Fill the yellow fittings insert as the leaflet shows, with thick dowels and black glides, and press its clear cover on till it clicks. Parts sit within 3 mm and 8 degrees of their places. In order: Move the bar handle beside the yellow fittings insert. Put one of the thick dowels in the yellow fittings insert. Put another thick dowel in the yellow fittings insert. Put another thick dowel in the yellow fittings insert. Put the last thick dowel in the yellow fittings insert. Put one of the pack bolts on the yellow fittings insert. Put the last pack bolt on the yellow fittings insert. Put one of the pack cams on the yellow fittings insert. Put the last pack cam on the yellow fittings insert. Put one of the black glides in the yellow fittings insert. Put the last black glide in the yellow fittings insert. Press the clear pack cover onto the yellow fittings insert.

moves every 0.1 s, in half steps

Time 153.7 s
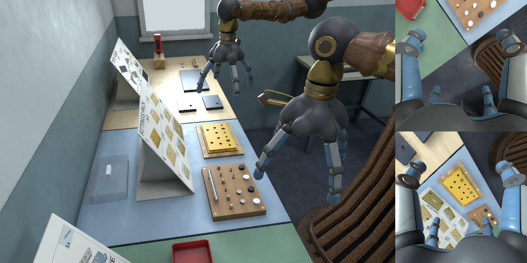C534 R524611499500600500528500404195t500390679i609500679m500609679r391500679e616545548 L557604369500600500472500596195t500610679i610500679m500390679r390500679e641539307

R504498498 L504498498
Ri503500499r497500499
Ri513500494r487500494
Ri523500489r477500489
Ri526500486r474500486
Ri521500486r479500486
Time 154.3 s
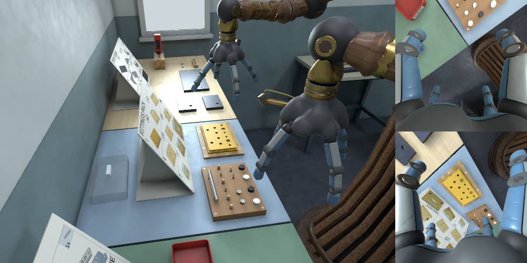C534 R524611499500600500528500404195t500390679i636500666m500609679r364500666e616545548 L557604369500600500472500596195t500610679i610500679m500390679r390500679e641539307

Ri514500489r486500489
Ri505500495r495500495
Ri508500493r492500493
Ri506500495r494500495
R505494491500504500500t500506500m500494500 L511492491500498500500
R508490479500512500500t500512500m500489500 L525480478500494500500
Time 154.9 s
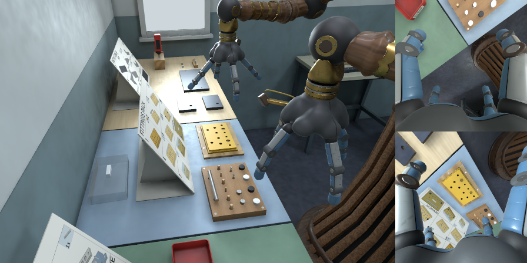C534 R524611498500600500527499404195t500392679i646500658m500608679r354500658e616545548 L558603369500600500471500596195t500610679i610500679m500390679r390500679e642539307

R511490462501522502500t500512500m500489500 L541466464500490500500
R517496446501530502500t500509500m500489500 L552454454500488500500e548498469
R519504436500534500500t500506500m500489500 L561448446500486500500e554494464
R518510434502534499500t500504500m500489500 L565444441500484500500e559496466
R518512434502534499500t500505500m500489500 L564446444501484497500e558496469
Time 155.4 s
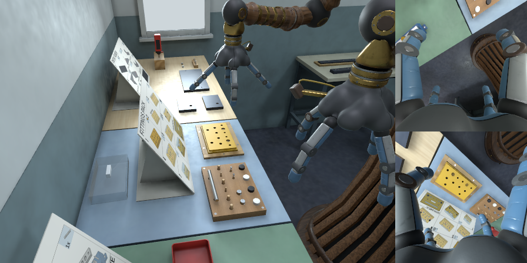C534 R528611484500600500499500400162t500408679i646500657m500589679r354500657e617552537 L572591356499600500460499591195t500610679i610500679m500390679r390500679e658539299

R518512434500534500500t500507500m500489500 L560450448500486496500e552494474
R517512437500534500500t500508500m500489500 L552454454498488496500e544492480
R517512437501534502500t500508500m500489500 L546460461499488498500e536492483
R518514439501534502500t500508500m500489500 L538468467499490498500e526484475
R519514436500534500500t500508500m500489500 L530476475499494498500e513468466
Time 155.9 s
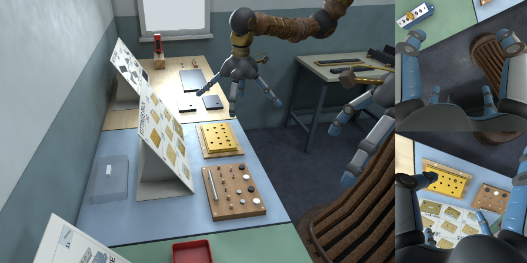C534 R533615466500600500465500406133t500419679i646500657m500572679r354500657e619560522 L585579345499600500449499586195t500610679i610500679m500390679r390500679e672537292

R519512436500534500500t500508500m500488500 L519484485e503466468
R517512437501536502500t500508500m500488500 L508492494501498497500e496482486
R517514437499536503500t500508500m500488500
R518514439498534501500t500511500m500487500
R520512438500534500500t500512500m500487499
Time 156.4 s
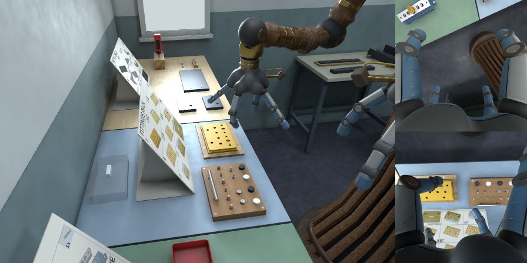C534 R537619448501600500436500424102t500433679i646500657m500554679r354500657e622564508 L588577342500600500448500585195t500610679i610500679m500390679r390500679e673533288

R518512439501534502500t500512499m500487493
R518512439499534503500t500513499m500487488
R517512437498534501500t500512500m500489486
R517512437498534501500t500511497m500489490e482498475
R518514439499534503500t500511491m500489495e481498478
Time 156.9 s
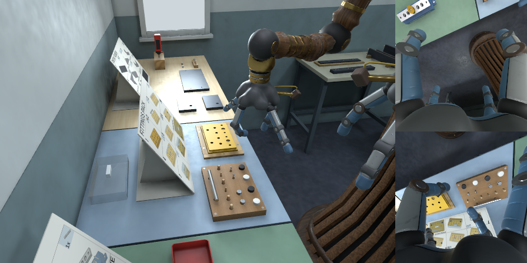C534 R542623430501600500414501450061t500453678i646500657m500534664r354500657e621566497 L588577342500600500448500585195t500610679i610500679m500390679r390500679e673533288

R517514442499534503500t500511489m500489499
R517514442498534501500t500512488m500488500
R517514446498532501500t500512493m500495500
R514516454498526501500m500494499
R511516466498520501500t500505499
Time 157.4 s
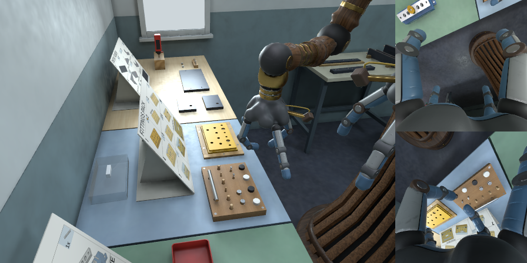C534 R546628414500600501402500479030t500472664i646500657m500521663r354500657e617565491 L588577342500600500448500585195t500610679i610500679m500390679r390500679e673533288

R508516479498514501500t500504500
R505512491498508501500t500504499
Rt500506499
Rt500506499
Rt500505500
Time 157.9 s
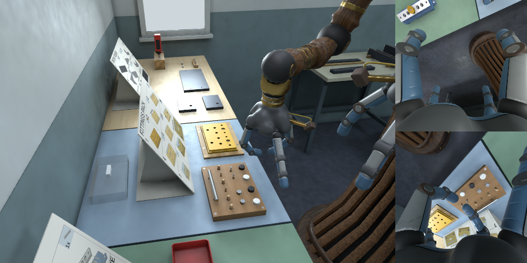C534 R547630411500600500401500486019t500479662i646500657m500518662r354500657e617565489 L588577342500600500448500585195t500610679i610500679m500390679r390500679e673533288

Rt500501500i499500500m500497499r501500500
Rt500503497i497500503m500492495r503500503
Rt500501499i499500500m500498499r501500500
R504498505t500501501i501500499m500503502r499500499 L504498505
hold
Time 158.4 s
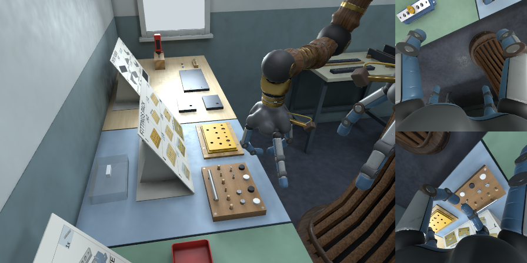C534 R547630411500600500401500486013t500482661i642500661m500515661r358500661e617565489 L588577342500600500448500585195t500610679i610500679m500390679r390500679e673533288

R502498504i503500497r497500497
hold
Ri503500497r497500497
Ri503500497r497500497 B501500500
Ri503500497r497500497 B506499500
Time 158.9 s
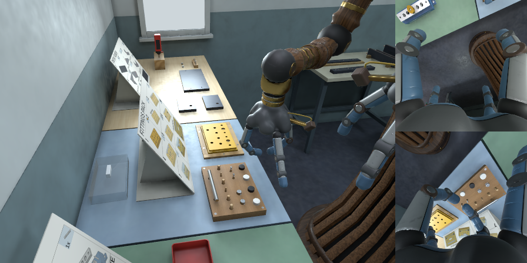C534 R547630411500600500401500486016t500482663i641500662m500518663r359500662e617565489 L588577342500600500448500585195t500610679i610500679m500390679r390500679e673533288

Ri503500497r497500497 B515498500
Ri503500497r497500497 B524496500
Ri506500494r493500494 B532495500
Rr493500494 B539495500
Rr492500493 B543494500
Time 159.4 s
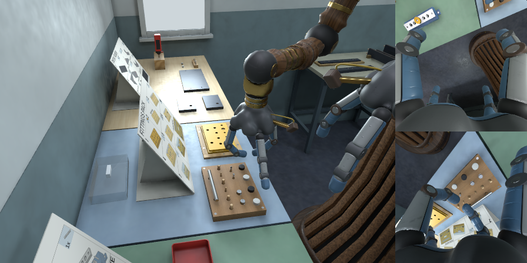C534 R533630409500600500401500486016t500482663i639500663m500518663r357500660e602565487 L574577340500600500448500585195t500610679i610500679m500390679r390500679e658533286

Rr497500497 B543494501
B541494501
B537495500
B531495500
B523497500
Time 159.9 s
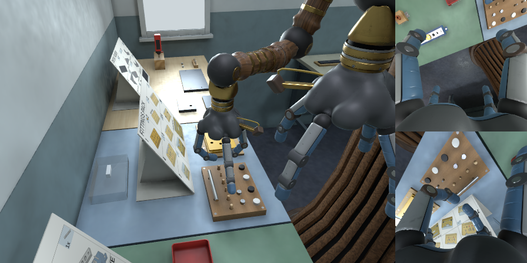C534 R513630406500600500401500486016t500482663i640500663m500518663r354500657e582565484 L554577337500600500448500585195t500610679i610500679m500390679r390500679e638533283

B514498500
hold
hold
R506512504 B500500500
R502532504
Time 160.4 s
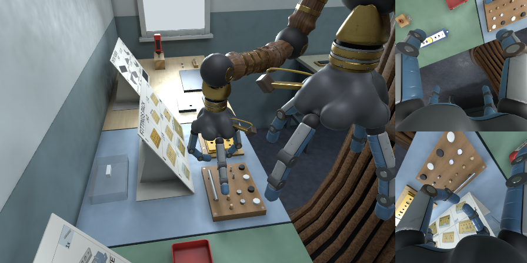C534 R509631406500600500401500485016t500482663i640500663m500518663r354500657e579565483 L550577337500600500448500585195t500610679i610500679m500390679r390500679e634533283

R497554503
R495568503
R499572503
R504568505
R506560504
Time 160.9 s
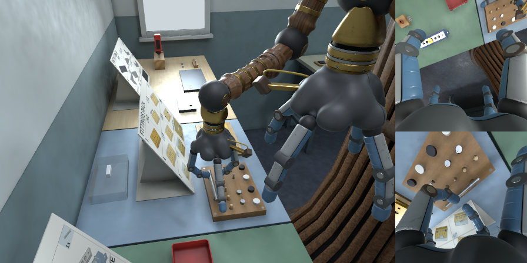C534 R508649406501600501401501486016t500482663i640500663m500518663r354500657e578565482 L548577336500600500448500585195t500610679i610500679m500390679r390500679e634533283

R504548505e489496501
R502536504
R501526502
R503514501
hold
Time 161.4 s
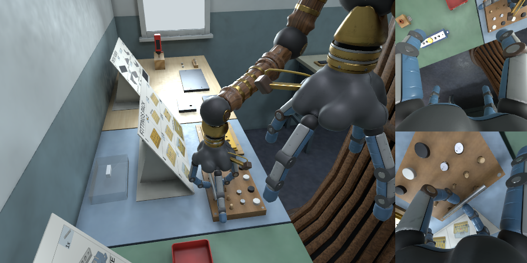C534 R508659406500600501401500485016t500482663i640500663m500518663r354500657e577565481 L549577337500600500447500585195t500610679i610500679m500390679r390500679e634533283

hold
hold
R501498502t500503500m500497500
R498500501t500505500m500495500
Rt500505500m500495500
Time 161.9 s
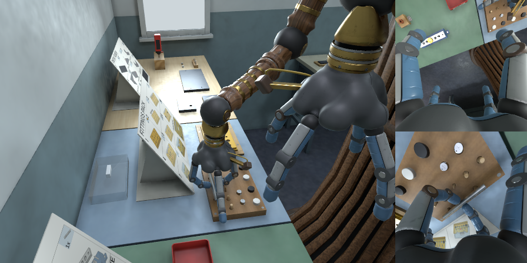C534 R508659406500600500401500486011t500485663i640500663m500516663r354500657e577565481 L549577337500600500448500585195t500610679i610500679m500390679r390500679e634533283

Rt500505500m500495500
R502498504t500501499m500497498r501500501
R502498504t500503496i503500497m500493494r506500505
R502492504t500506494i499500501m500488490r507500506
R501482502t500507494i495500504r508500506
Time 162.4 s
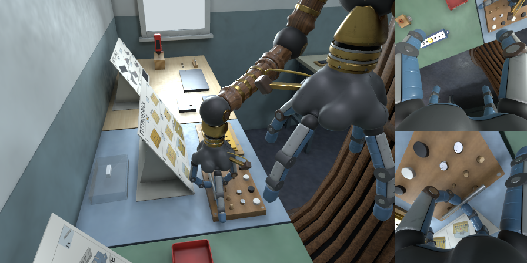C534 R508659406500600500401500485007t500487662i639500664m500513663r357500660e577565481 L549577337500600500448500585195t500610679i610500679m500390679r390500679e634533283

R501472502t500507495i494500504r508500506
R503464507i494500504r508500506
R503460531i494500504r508500505
R503460558i492500505r508500505
R503472582500502500500r508500505e573518495
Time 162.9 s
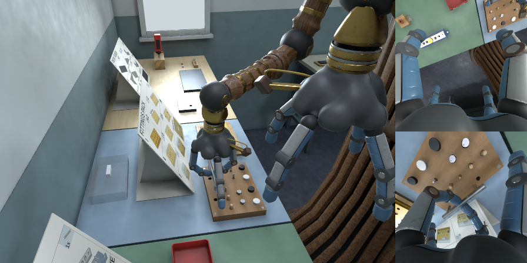C534 R508649412500600500401500485006t500487662i629500671m500513662r371500670e585567483 L549577336500600501448500585195t500610679i610500679m500390679r390500679e634533283

R503488602i495500503r508500505
R506500609i496500502r509500505
R504502610502500499500
R504504608i497500501r506500503
R502504609i497500501r504500502
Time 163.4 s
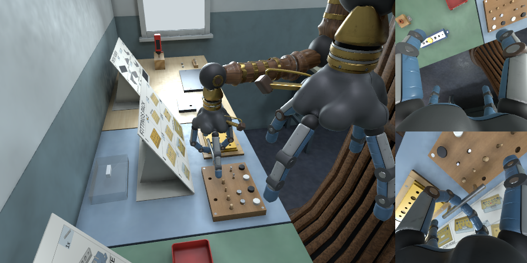C534 R508648440500600498401500486006t500487662i622500675m500513662r381500676e607570475 L549577336500600501447500585195t500610679i610500679m500390679r390500679e634533283

R504502610i496500501
R504502610i496500502
R504502604
R503502598
R502504585
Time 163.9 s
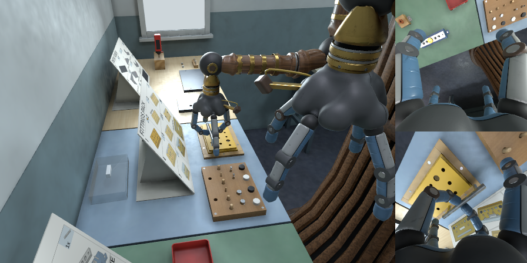C534 R508649469500600499401500486006t500487662i617500677m500513662r384500677e613570471 L549577337500600500447500585195t500610679i610500679m500390679r390500679e634533283

R502508572
R503514558
R502518543
R502516523
R501514506
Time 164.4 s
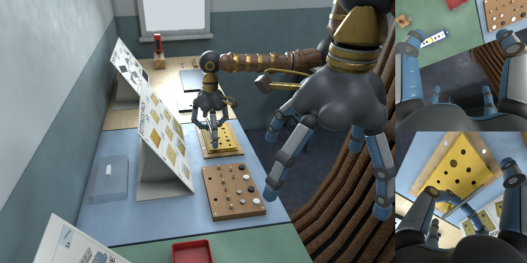C534 R508653482500600499401500486006t500487662i617500677m500513662r384500677e612571473 L549577337500600500448500585195t500610679i610500679m500390679r390500679e634533283

R503508501
hold
hold
R502502499
R502506499
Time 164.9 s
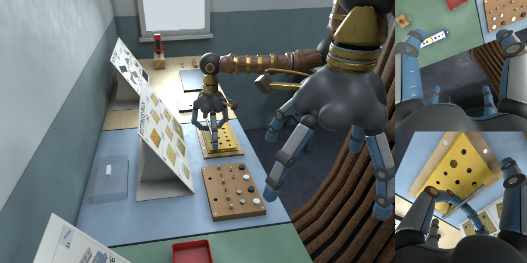C534 R509654482500600500401500486006t500487662i617500677m500513662r384500677e612571473 L549577337500600500448500585195t500610679i610500679m500390679r390500679e634533283

R502508499
R501508502
R501508502
R503510501
R503512501
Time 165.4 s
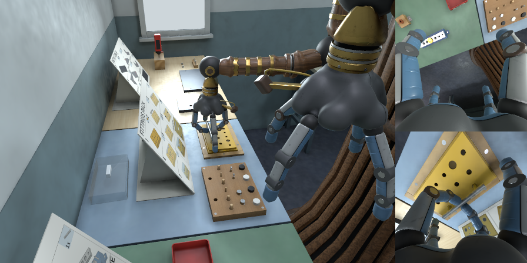C534 R509657482500600500401500486006t500487662i617500677m500513662r384500677e611571473 L549577337500600500448500585195t500610679i610500679m500390679r390500679e634533283

R501512502
hold
hold
hold
Rt500504498m500495497
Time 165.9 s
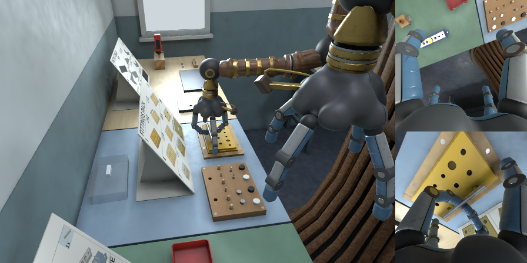C534 R508659482500600500401500486006t500487662i617500677m500513662r384500677e611571474 L549577337500600500448500585195t500610679i610500679m500390679r390500679e634533283

Rt500499500m500499500
Rm500501500
R501496502t500498499m500501499
R501486502m500501499
R503476497500502500500
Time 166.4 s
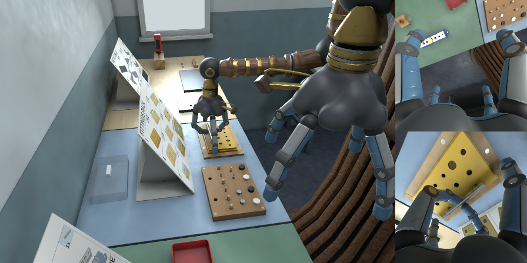C534 R508657482500600500401500486010t500485662i617500677m500514662r384500677e611571474 L549577337500600500448500585195t500610679i610500679m500390679r390500679e634533283

R505474478500512500500i512500493m500501500r488500493
R507476457500522500500t500499501i517500490m500501501r483500490e506500484
R507482439500528500500i517500490m500501501r477500486e506498480
R509490428500532500500i515500490r482500488
R509496423500532500500i513500491m500501500r488500491
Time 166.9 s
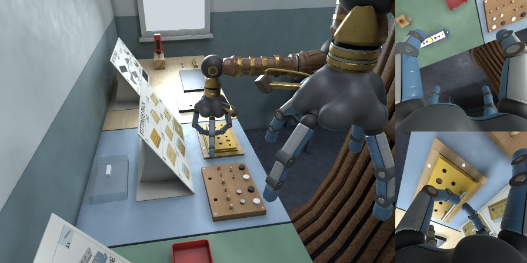C534 R510652468500600500400500507012t500484663i636500666m500515663r360500663e614570469 L549577337500600500448500585195t500610679i610500679m500390679r390500679e634533283

R510498425498532501500i510500492r495500495
R510498427498532501500r497500497
R510498427498532501500r497500497
R510498425498530501500r497500497
R510498425500530500500
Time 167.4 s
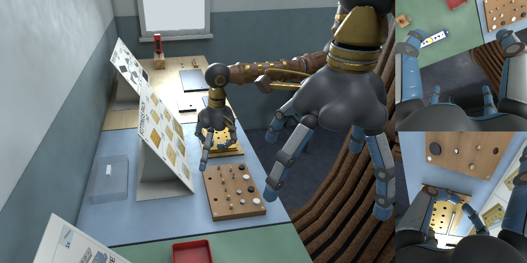C534 R512652447500600500407500538012t500484663i645500658m500516663r358500661e615570467 L549577337500600500448500585195t500610679i610500679m500390679r390500679e634533283

R509500430500530500500r497500497
R508504435498528501500r497500497e482502508
R506510447496524502500r497500497
R506516460498518501500
R503520479498510501500r497500497
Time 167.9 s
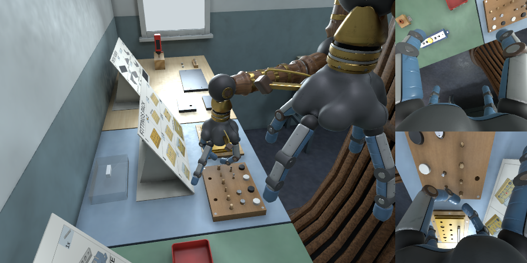C534 R514654430500600501419499559013t500484663i645500658m500516663r360500663e610570470 L549577336500600500448500585195t500610679i610500679m500390679r390500679e634533283

R503522497r497500497
R502516504r497500497
R502512504
Rr495500496
hold
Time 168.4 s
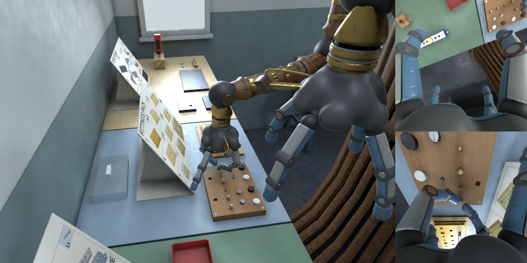C534 R514658430499600500420499560013t500484663i645500658m500516663r363500665e609570471 L549577337500600500448500585195t500610679i610500679m500390679r390500679e634533283

hold
Rt500505500m500495500r494500494
hold
Rt500505500m500495500
Rt500505500m500495500
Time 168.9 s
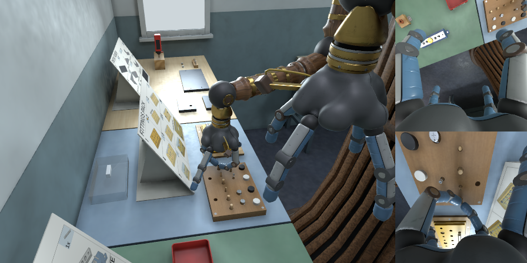C534 R514658429499600500420499560003t500489663i645500658m500512663r359500662e609570471 L549577337500600500448500585195t500610679i610500679m500390679r390500679e634533283

Rt500505500m500495500
Rt500501498m500497497r495500496
Rt500502496i495500504m500495494r498500499
Ri492500506r502500501
Ri492500506m500496497r505500504
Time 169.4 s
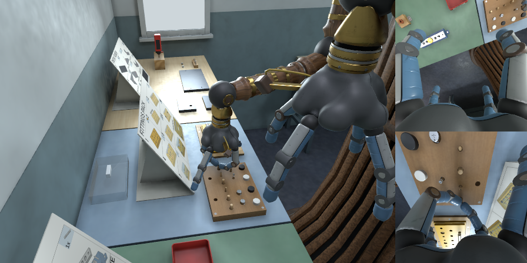C534 R514658429499600500420499560003t500489663i641500661m500511663r359500662e609570471 L549577337500600500448500585195t500610679i610500679m500390679r390500679e634533283

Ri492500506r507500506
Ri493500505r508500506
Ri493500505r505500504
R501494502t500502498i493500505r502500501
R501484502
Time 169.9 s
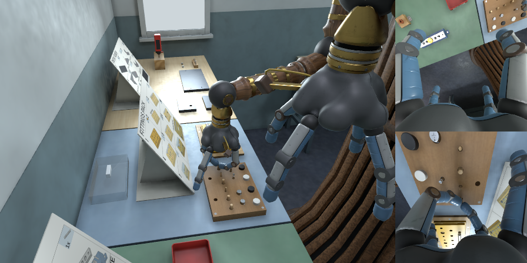C534 R514658429499600500420499560003t500489663i631500669m500511663r366500668e609570471 L549577337500600500448500585195t500610679i610500679m500390679r390500679e634533283

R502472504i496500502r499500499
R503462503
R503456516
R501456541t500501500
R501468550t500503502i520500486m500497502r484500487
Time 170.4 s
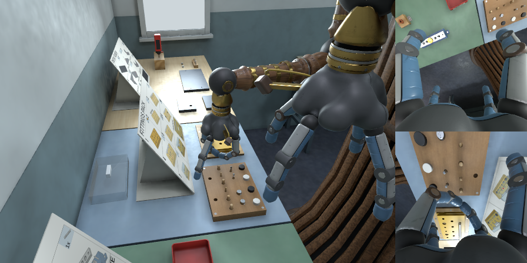C534 R514648433499600500420499560000t500491661i626500672m500508661r369500670e614570467 L549577336500600500448500585195t500610679i610500679m500390679r390500679e634533283

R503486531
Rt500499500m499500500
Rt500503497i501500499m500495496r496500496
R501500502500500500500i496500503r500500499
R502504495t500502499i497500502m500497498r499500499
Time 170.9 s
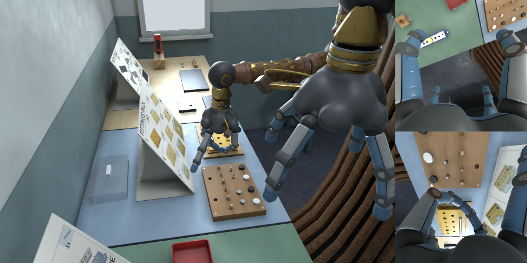C534 R514646437499600500420500560000t500492662i642500661m500507663r360500663e615570466 L549577337500600500448500585195t500610679i610500679m500390679r390500679e634533283

R501510484t500497500i501500499m500503499
R501520473t500493500i504500496m500508500r497500497
R501530469t500493500i504500496m500508500r495500496
R503536477
R501536488i502500499r495500496
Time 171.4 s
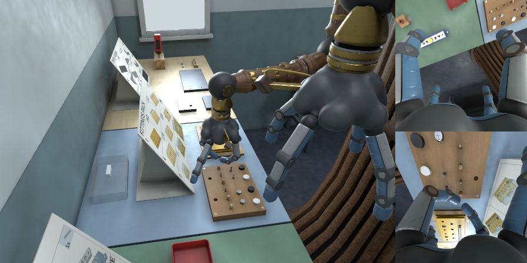C534 R514653430499600501420499560011t500484663i645500658m500515663r359500662e610570470 L549577337500600500448500585195t500610679i610500679m500390679r390500679e634533283

R501530497499500498500r495500496
R501524502
R502514504
Rr497500497
hold
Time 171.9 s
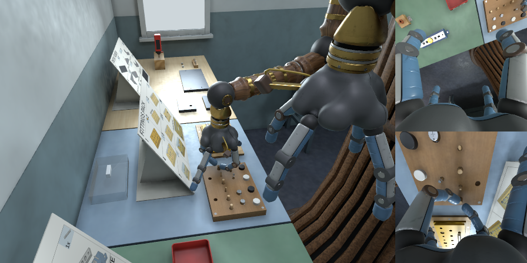C534 R514658430500600500420500560012t500484663i646500657m500516663r356500660e607571473 L549577337500600500448500585195t500610679i610500679m500390679r390500679e634533283

hold
Rt500501500m500499500r498500498
Rt500505500m500495500
R503498503
Rt500505500m500495500
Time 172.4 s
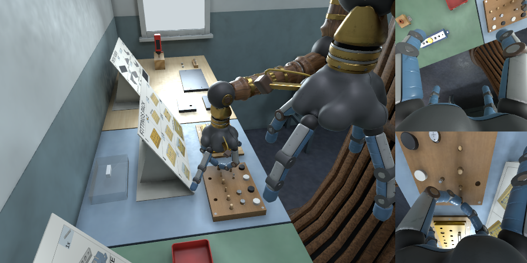C534 R514658430500600500420500560004t500488663i646500657m500512663r357500661e608571473 L549577337500600500448500585195t500610679i610500679m500390679r390500679e634533283

Rt500505500m500495500
Rt500501500m500499500
Rt500501498i498500501m500496497r498500498
Rt500502497i495500505m500495495r502500501
Rt500504497i493500506m500494496r504500503
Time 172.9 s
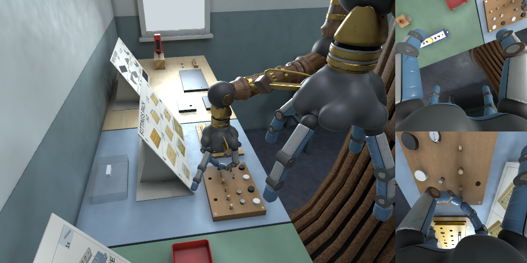C534 R514658430500600500420500560002t500489663i643500660m500511663r361500664e608571473 L549577337500600500448500585195t500610679i610500679m500390679r390500679e634533283

Ri492500506r503500503
Ri492500506r501500500
Ri493500505r500500499
Ri492500505r502500501
Rr507500504
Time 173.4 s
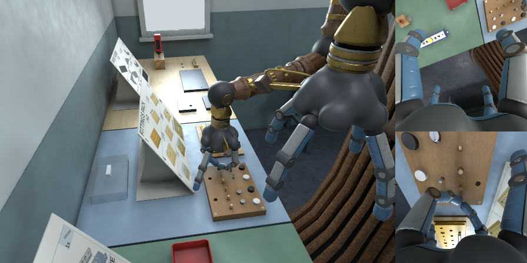C534 R515658430500600500420500560002t500489663i630500669m500511664r366500667e608571473 L549577337500600500448500585195t500610679i610500679m500390679r390500679e634533283

Ri495500503r508500505
hold
hold
R502490504
R502478504
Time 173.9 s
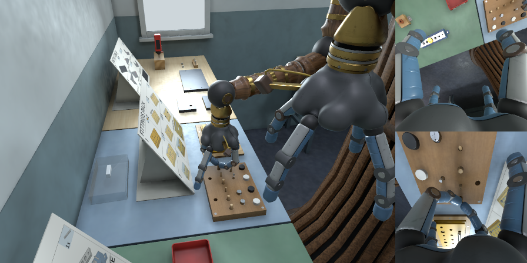C534 R514657430500600500420500560002t500489663i627500671m500511664r373500671e608571472 L549577337500600500448500585195t500610679i610500679m500390679r390500679e634533283

R503466501
R504458505
R502454528
R502458556
R504472580500500500500
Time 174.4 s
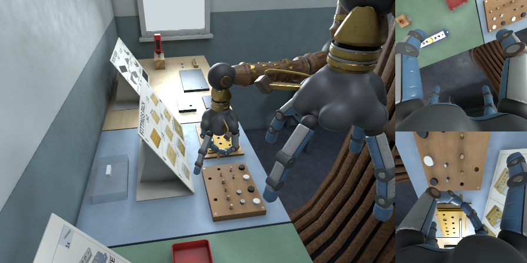C534 R514646438500600500420500560002t500489663i627500671m500511664r373500671e614570468 L549577336500600501448500585195t500610679i610500679m500390679r390500679e634533283

R504486595e525496473
R504494599
R502498600
R502500600
R503498602
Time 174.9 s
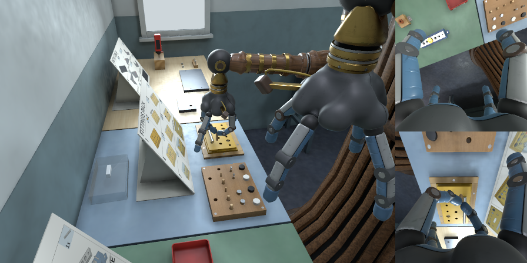C534 R515645465500600499420500560002t500489663i627500671m500511664r373500671e619569463 L549577337500600500448500585195t500610679i610500679m500390679r390500679e633533283

R502498600
R503500598
R503500593
R502502585
R503506573
